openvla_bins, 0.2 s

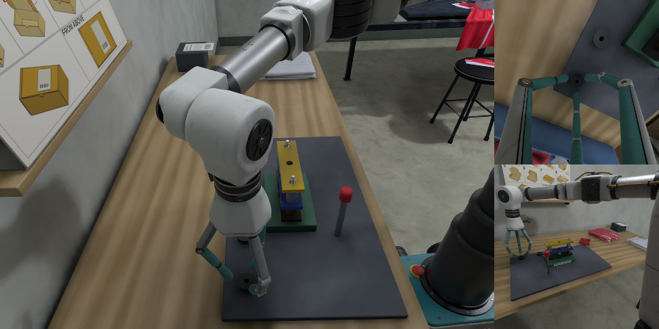R -3 185 553, 4 77 64, 100 -2 -3, 39, tips 0 -26 200, 22 13 199, -23 13 199. Camera 542, -4 -77 -64

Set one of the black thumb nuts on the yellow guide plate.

129 135 133 128 128 128 57 128 128 128 128 128 128 128 128 128
